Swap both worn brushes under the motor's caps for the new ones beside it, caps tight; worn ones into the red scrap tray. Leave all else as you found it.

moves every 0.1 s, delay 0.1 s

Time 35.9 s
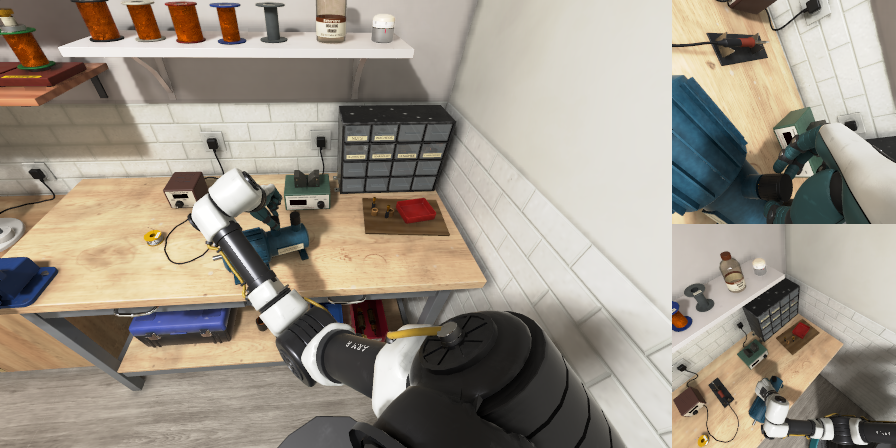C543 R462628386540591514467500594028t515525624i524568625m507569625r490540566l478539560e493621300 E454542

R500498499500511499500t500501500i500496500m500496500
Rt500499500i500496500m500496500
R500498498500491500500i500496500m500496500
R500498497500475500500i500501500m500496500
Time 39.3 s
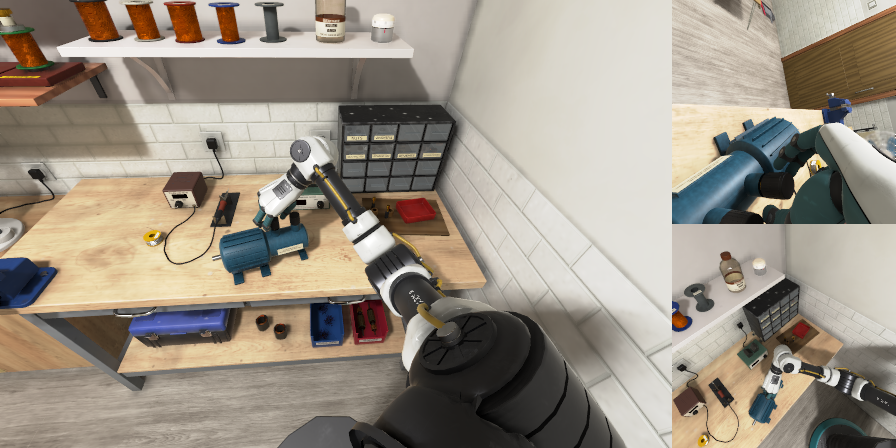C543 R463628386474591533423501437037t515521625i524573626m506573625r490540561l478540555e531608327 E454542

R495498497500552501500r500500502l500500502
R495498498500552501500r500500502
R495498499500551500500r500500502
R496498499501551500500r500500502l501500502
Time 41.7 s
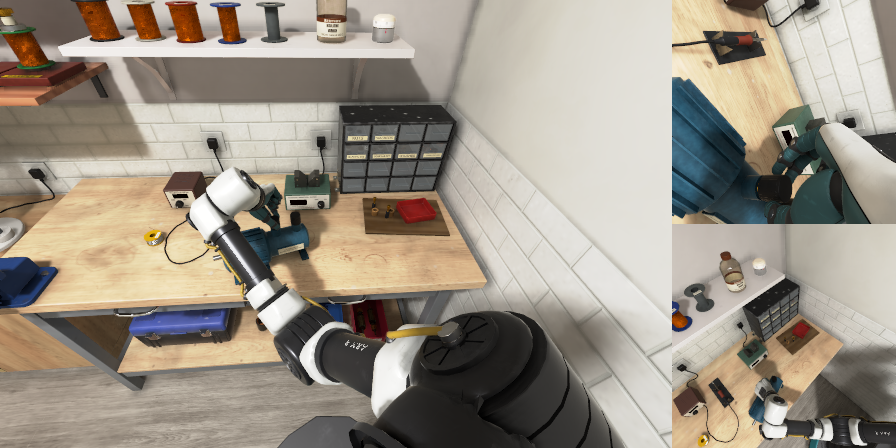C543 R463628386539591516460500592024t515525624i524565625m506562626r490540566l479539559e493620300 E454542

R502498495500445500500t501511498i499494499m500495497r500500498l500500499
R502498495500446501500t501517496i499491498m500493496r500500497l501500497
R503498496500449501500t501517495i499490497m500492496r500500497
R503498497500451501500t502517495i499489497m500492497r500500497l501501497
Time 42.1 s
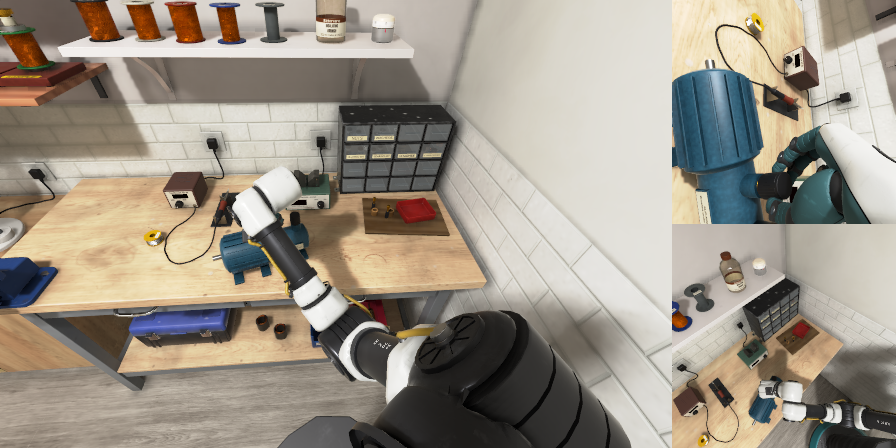C543 R462628386519590538411500545019t514529624i524565625m506560625r490540564l479539557e511626304 E454542

R504498497499451500500r500500497
R504497497499450500500r500500497l500500498
R505497498499448500500t503516495r500500497l500500498
R505497499499445500500
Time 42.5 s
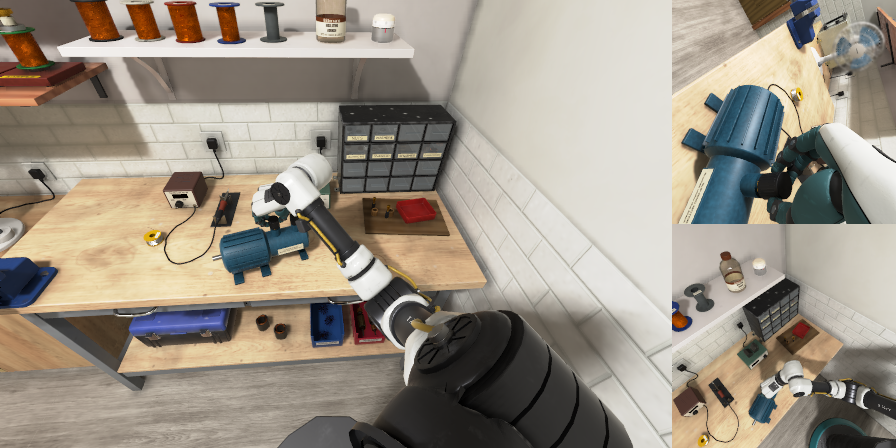C543 R462627386493590542402501482018t514530624i525565625m506560625r490540560l479540554e532620316 E454542

R505496500499443500500t504516495m500491496r500501497l500501498
R505496500499447500500
R504495501499455500500
R504496500499472500500i497488496r499501499l500501499
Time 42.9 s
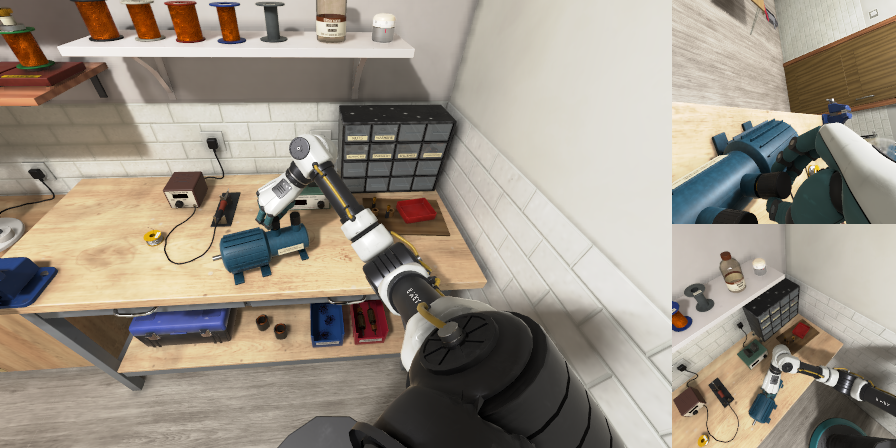C543 R462627386467590528436501423018t515529624i525565626m507560625r491541557l479541552e531608327 E454542

R503496499499487500500
R503497498t502515496i498489497m499494497r500501499
Rt502512497i499492498m499496499r500502499l500500499
R500498499500500499500
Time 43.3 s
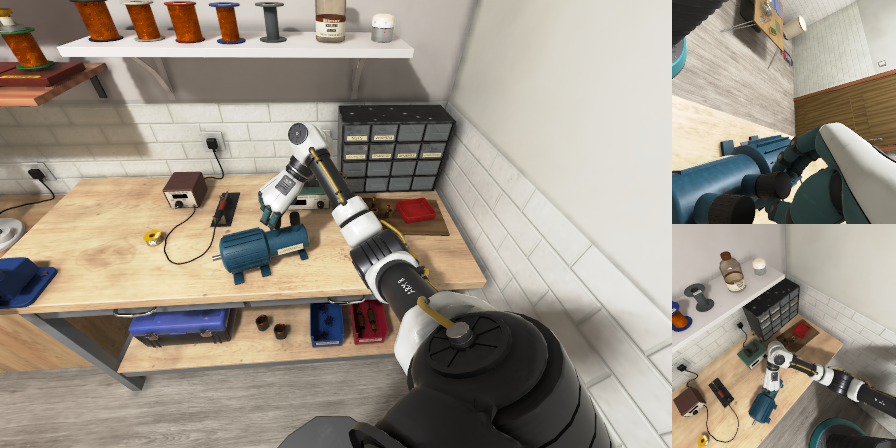C543 R463627386462590521451500413018t516529624i524565625m506559625r490542556l478542551e524603331 E454542

hold
Rt501512497m500496498
R500495498
R501485498
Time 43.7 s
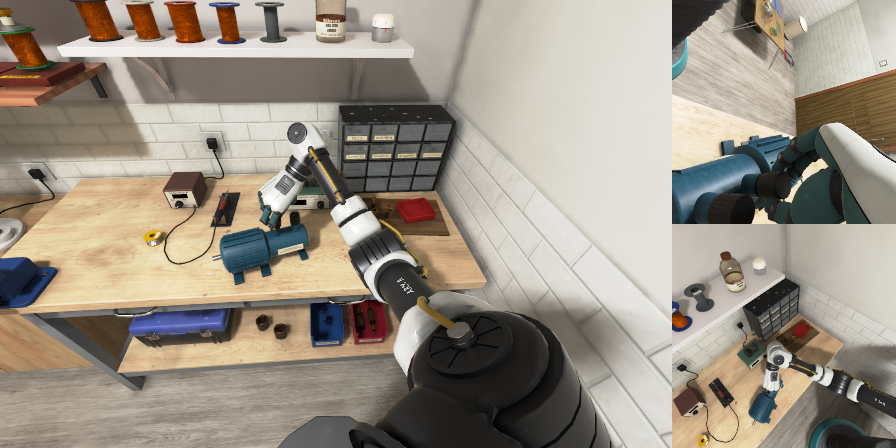C543 R463627386463591521451500413018t516529624i524565626m506559625r490543556l478542551e523602331 E454542

R509478497500502500500
R527480496500504500500
R546488494499506500500
R556494493499506500500t501514496i498490497
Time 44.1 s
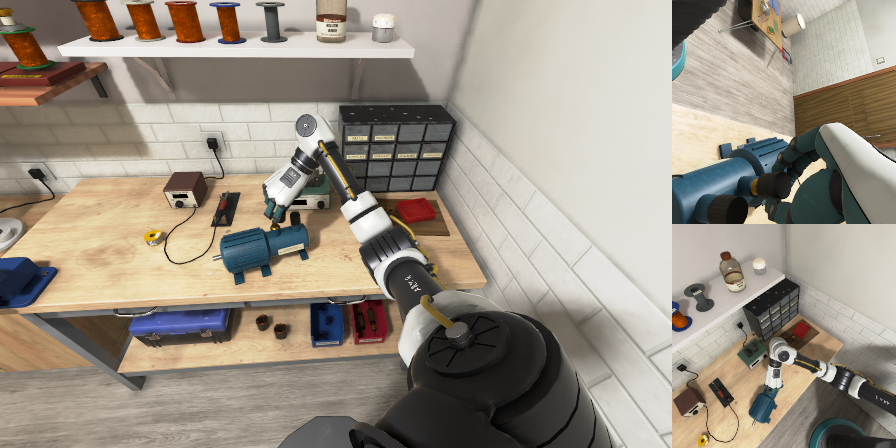C543 R469621385464591522448500414018t516529624i524565626m506559625r490543556l478542551e529601332 E454542

R558498492499507500500t501516495i498489497m500495498
R556501491499508499500t501518495m500494498
R550505491498509499500
R540512493498512499500t501513496i499491497m500496498
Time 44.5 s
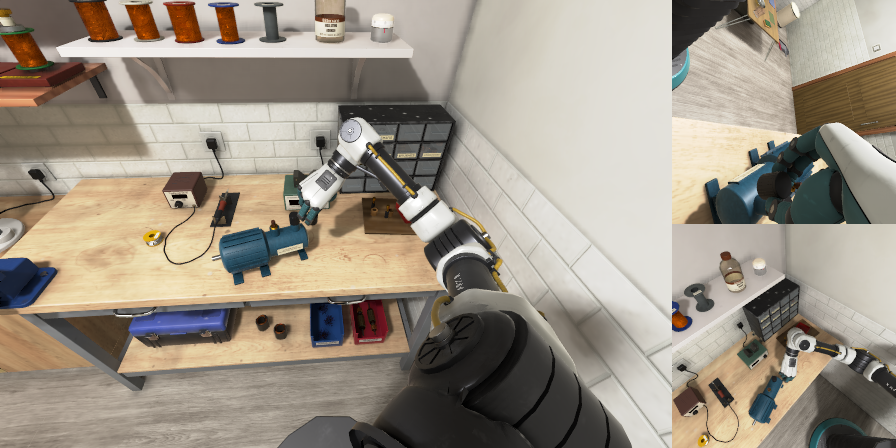C543 R490621383467591524440499420018t515529624i524565626m506559625r490543556l478542551e557595330 E454542

R528521495498514499500t501511497
R516529496498516499500m500496498
R506532498498517499500m500497499
R500534499498517499500
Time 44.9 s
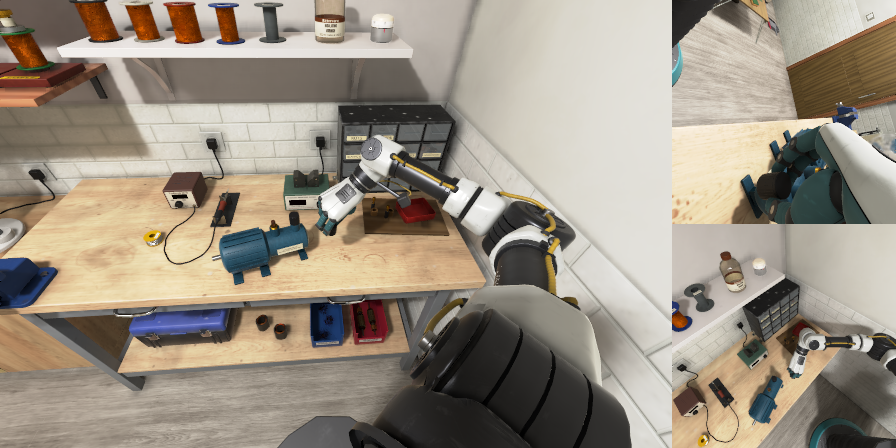C543 R500630381473592527426498432018t515529624i524564625m506559625r490543556l478542551e577581326 E454542

R498534499498517499500
R498535498498517499500t502514496m500496498
R499534499498517499500t502512497
R499531499499516499500t502513496
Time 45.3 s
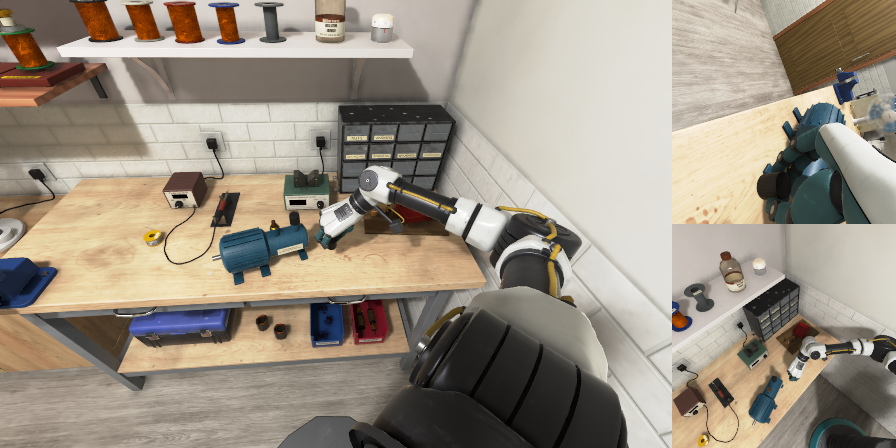C543 R500643381481594529413498451018t515529624i524565625m506559625r490543556l478542551e579584322 E454542

R498528499499514499500t502515495i498490497
R498524498499511499500t502514496
R499520499499508500500t502512497i498491498m500497499
R499516499500505500500
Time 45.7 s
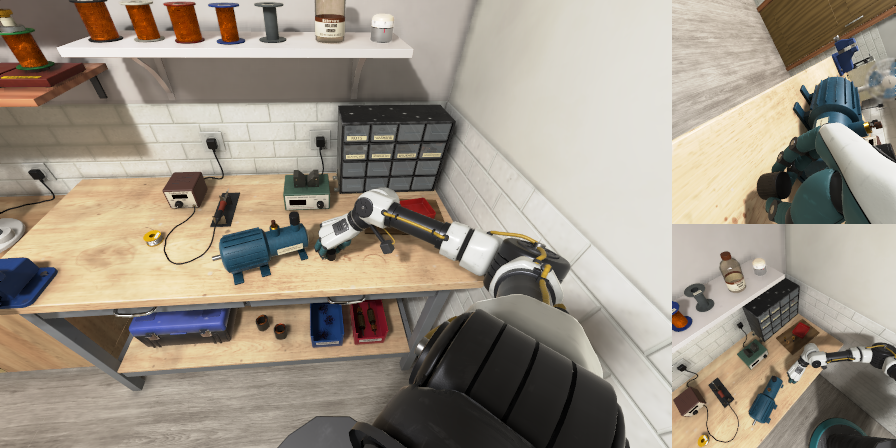C543 R500654381487594530406498466018t515529624i524565625m506559625r490543556l478542551e578593318 E454542

R499512499t501512497
hold
R500500499
hold
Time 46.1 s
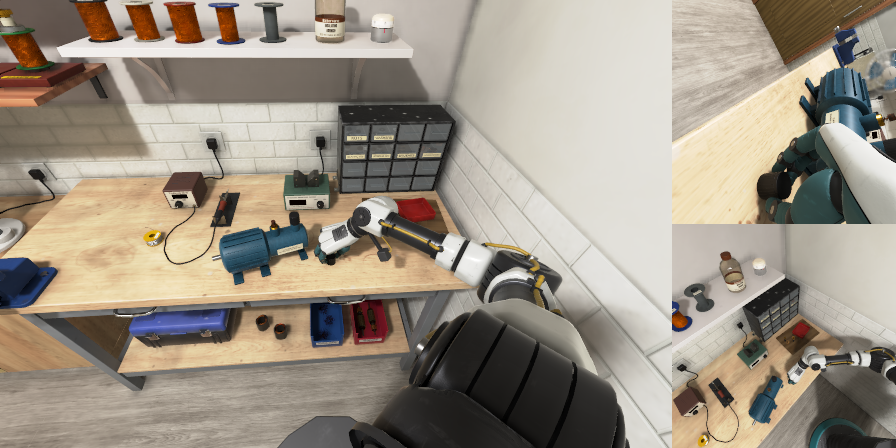C543 R500659381488594531405497469019t515529624i524565626m506559625r490543556l478542551e577598316 E454542

hold
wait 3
R499499500
hold
hold
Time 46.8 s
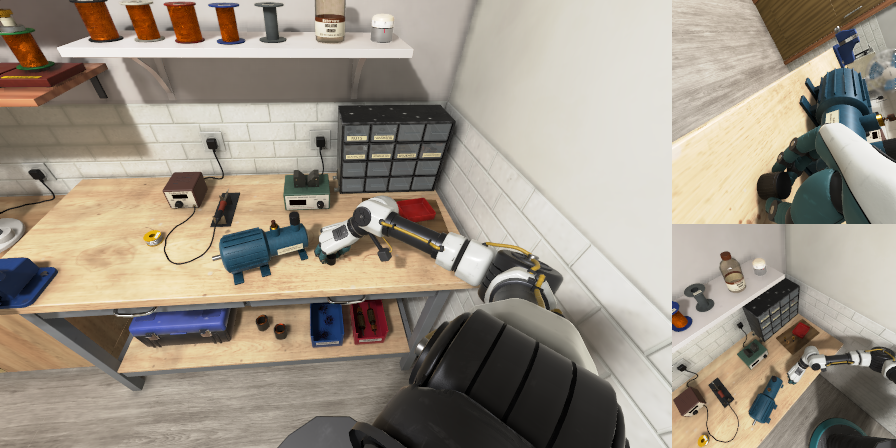C543 R500659382488594531405498469019t515529624i524565626m506559625r490543556l478542551e577598316 E454542

hold
Rt501507498i499494498m500498499
Rt500501500i500499500m500499500
Rt500498500i500502500m500502500
Rt500497500i500504500m500504500
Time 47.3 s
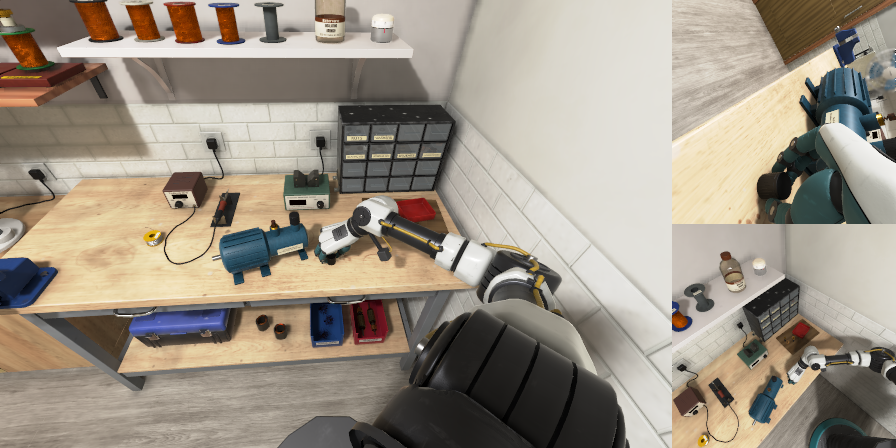C543 R500659382488594531405498469020t515527624i524565626m506560626r490543556l478542551e577598316 E454542

Rt500493500i500508500m500512500r500499501l500499501
Rt500493500m500512500r500499502
Rt500497501i500503500m500507500r500498506l500499504
Rr500499504l501499503
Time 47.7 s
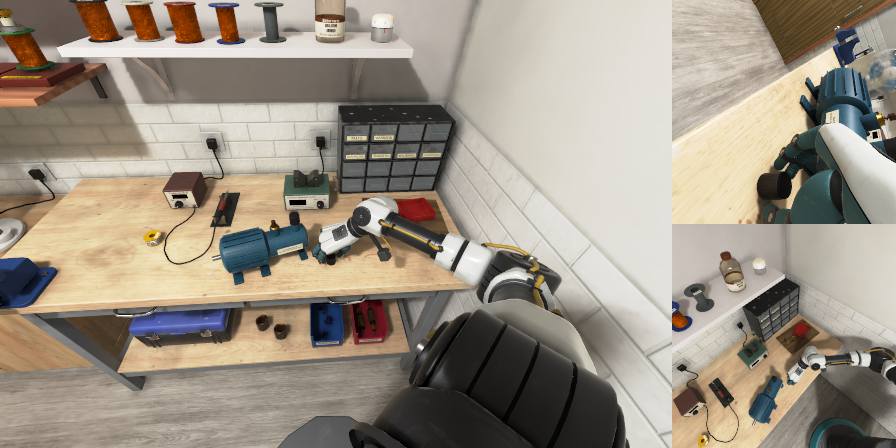C543 R500659382488594531405498469037t515521624i524573626m506572625r490542557l478541552e577598316 E454542

R500495499500501500500t500501500l501499506
R500488499500503499500r500498503
R500483499501506498500r500498504l500499504
R499481499502511498500l500500502
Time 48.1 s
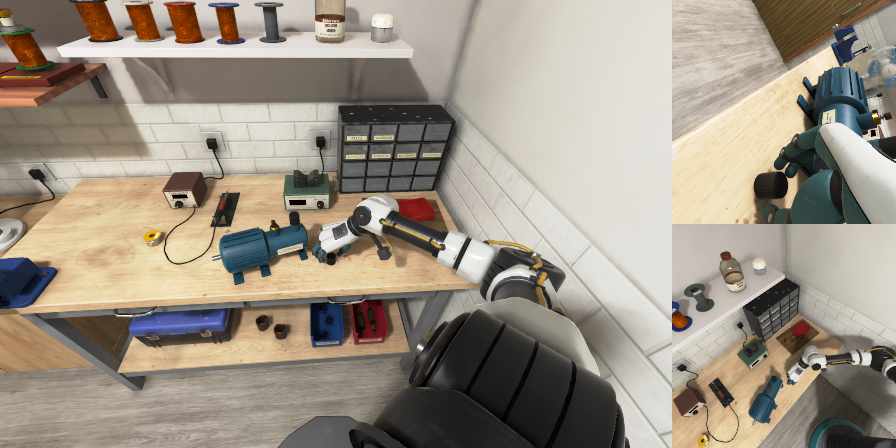C543 R500656382489594531404498472036t515521624i524573626m506572625r490540563l478539558e578597316 E454542

R498483498503515497500r500500502
R497484498503518497500r500501501
R497485498503519497500r500501501
R497484498503520497500
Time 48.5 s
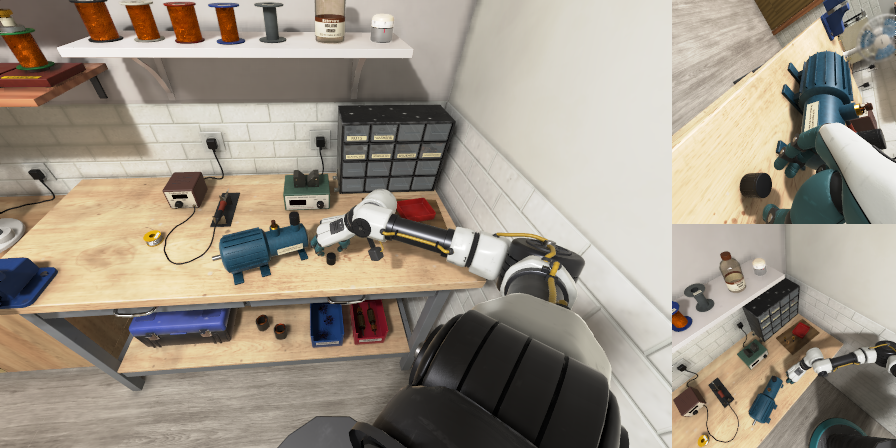C543 R500651382499594535400503491036t515521624i524573626m506572625r490540565l478539559e582591316 E454542

R497485498503520497500
R497485499504520497500
R498485500504520497500
R498485500504520497500
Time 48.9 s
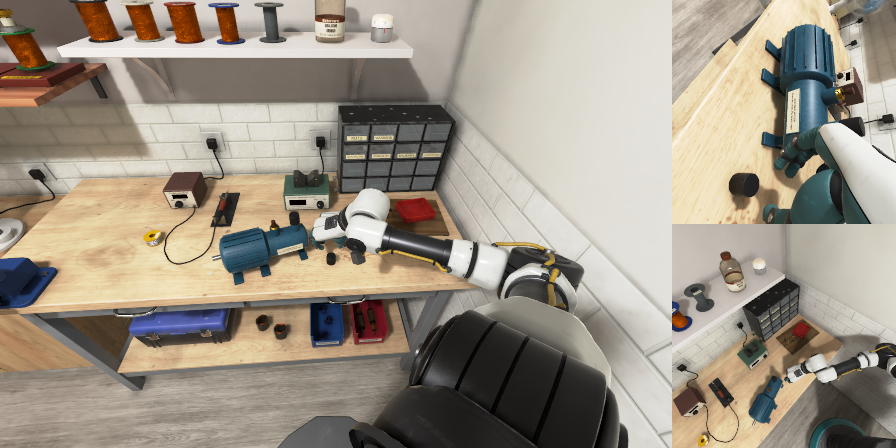C543 R500645382512592538402506517036t515521624i524573626m506572625r490540566l478539559e582594314 E454542

R497485500503520496500
R497486500503520496500
R497485499503520496500
R498485499504520496500
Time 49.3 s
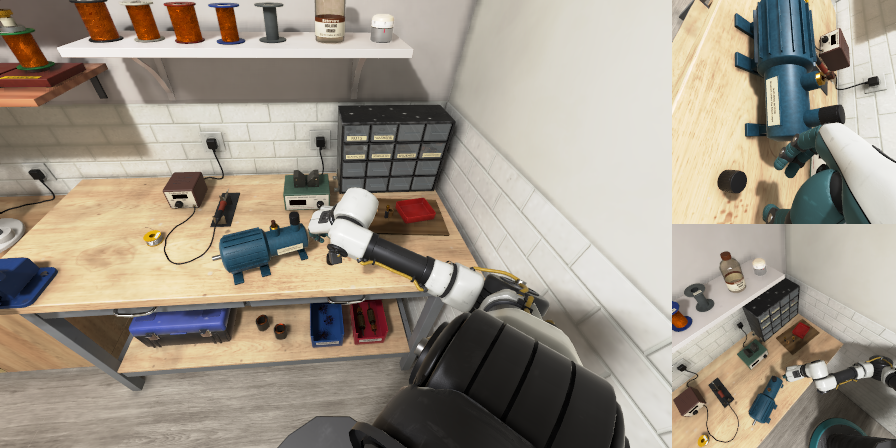C543 R500640382526590536410509542036t515521624i524573626m506572625r490540566l478539559e574607310 E454542

R498485500504519496500
R498485500504519496500
R498486500503519496500
R497486500503520496500
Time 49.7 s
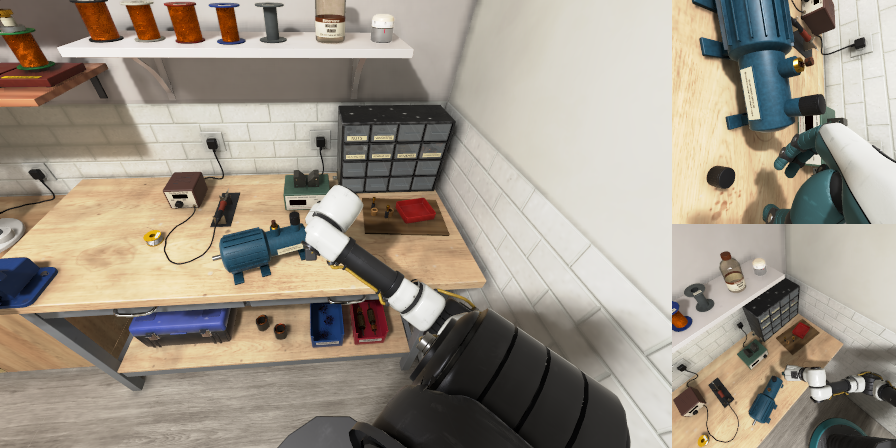C543 R500635382538587532424510564036t515521624i524573626m506572625r490540566l478539559e557621306 E454542

R497486500503520496500
R498485500503520496500
R499485500504519496500
R499485500504519496500
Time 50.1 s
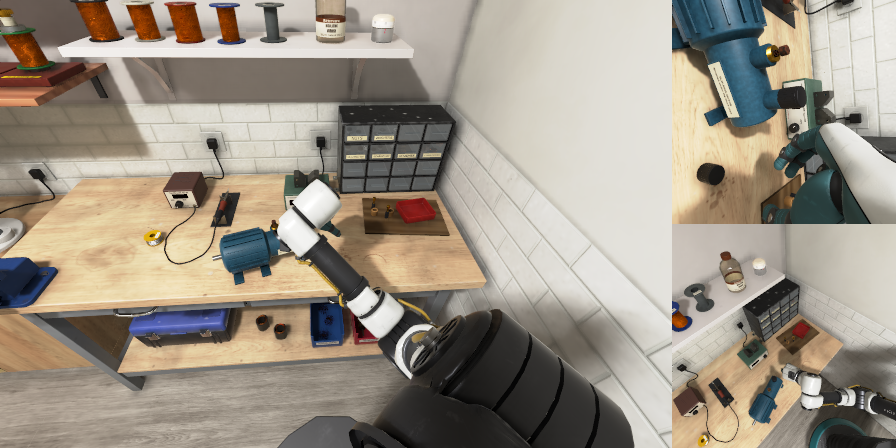C543 R500630382549584523443511582036t515521624i524573626m506572625r490540566l478539559e538628304 E454542

R498485500504520496500
R497485501503520497500
R494486502503520497500
R490489504503519496500
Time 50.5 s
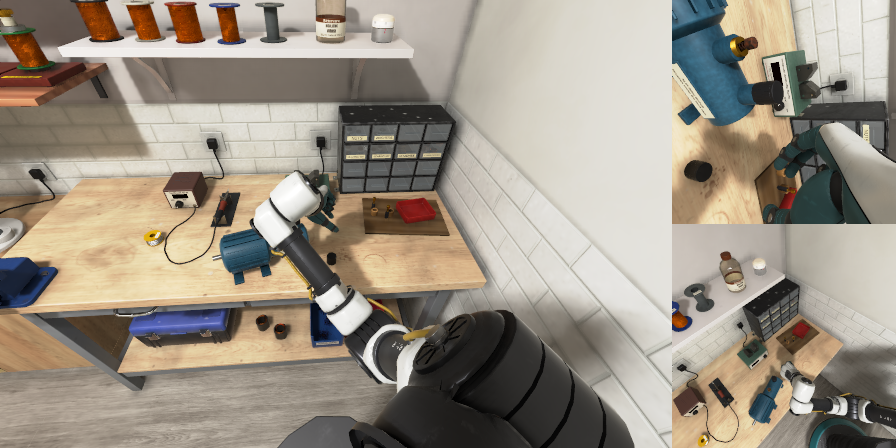C543 R500625382558581513466509594036t515521624i524573626m506572625r490540566l478539559e522628304 E454542

R484491506503519496500
R478494508503518496500
R473495510503517497500
R469497511503516497500
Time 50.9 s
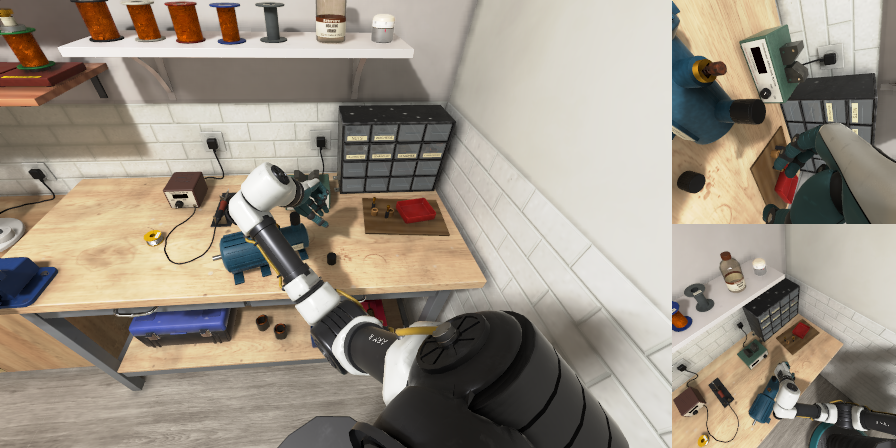C543 R494622385563578501491506599036t515521624i524573626m506572625r490540566l478539559e507623306 E454542

R468498512503516497500
R470499512503515497500
R473499510503514498500
R477498508503512498500
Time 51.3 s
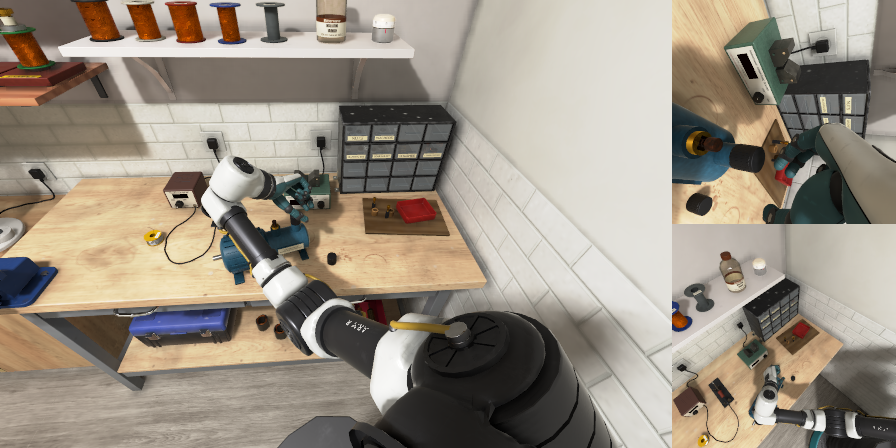C543 R482622389565575490512503599036t515521624i524573626m506572625r490540566l478539559e493614309 E454542

R482498506502509499500
R487498504501506499500
R491498502501504500500
hold
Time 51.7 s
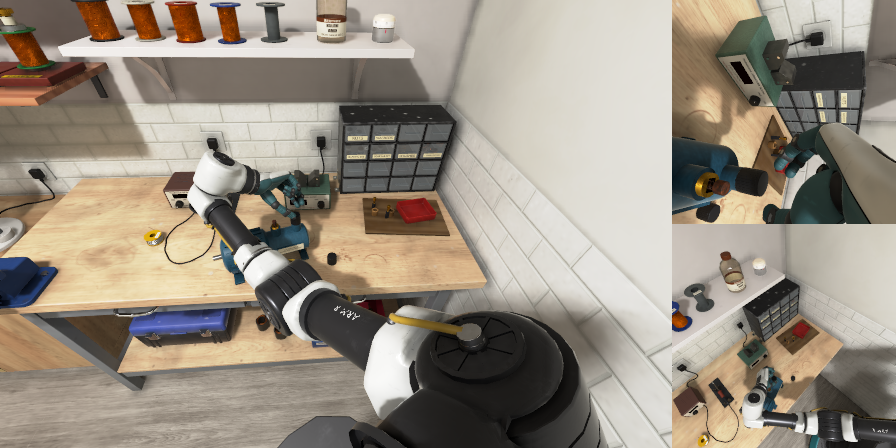C543 R476622391565574484523500597036t515521624i524573626m506572625r490540566l478539559e485604313 E454542

R499498499501501500500
hold
hold
R500506499
R500514498
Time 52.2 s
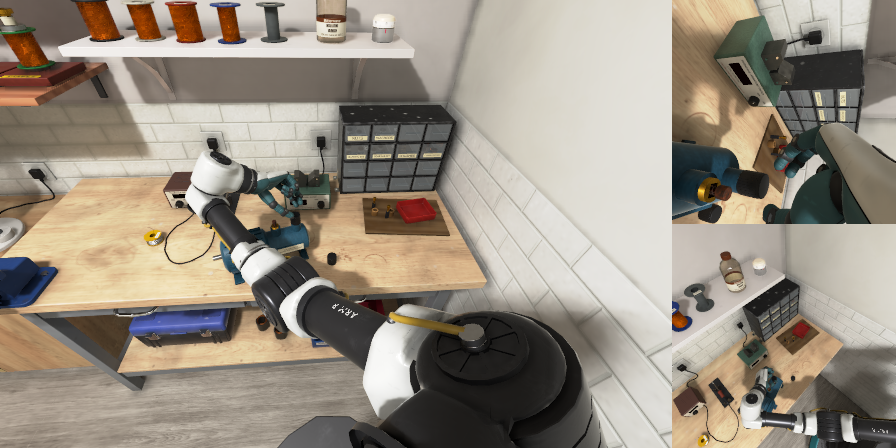C543 R475622392565574484525499597036t515521624i524573626m506572625r490540566l478539559e484602313 E454542

R500518498
R500515497
R500509498
hold
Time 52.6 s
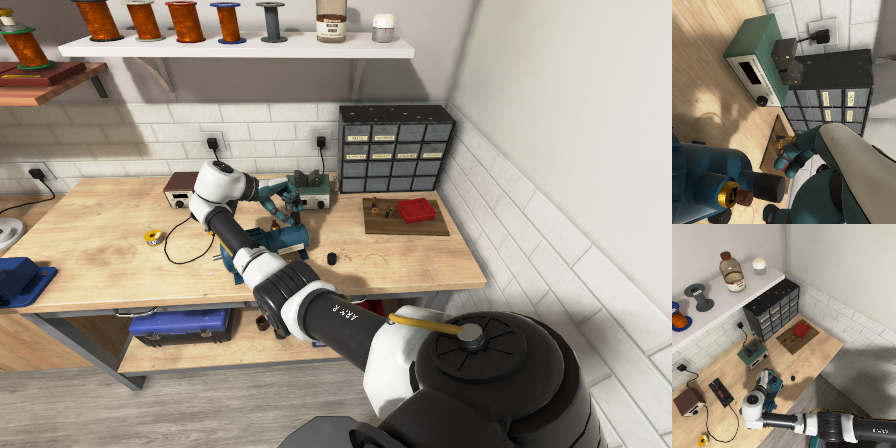C543 R475628392565574484525500597036t515521624i524573626m506572625r490540566l478539559e484604313 E454542

hold
hold
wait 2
R500497498
hold
